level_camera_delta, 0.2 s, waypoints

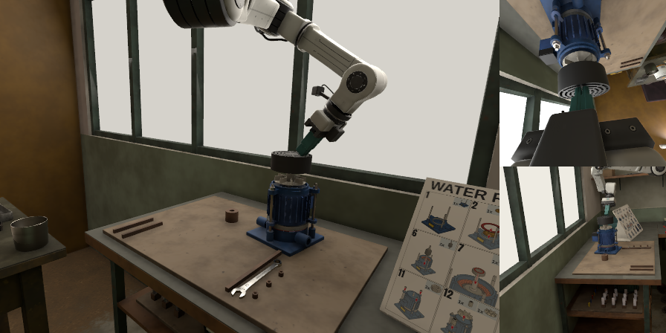R 149 99 752, -45 76 47, -73 -1 -69, 1. Base. Camera 378, 1 20 98, 100 -4 0

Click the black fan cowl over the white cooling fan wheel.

R500524500500500500499 B500500500
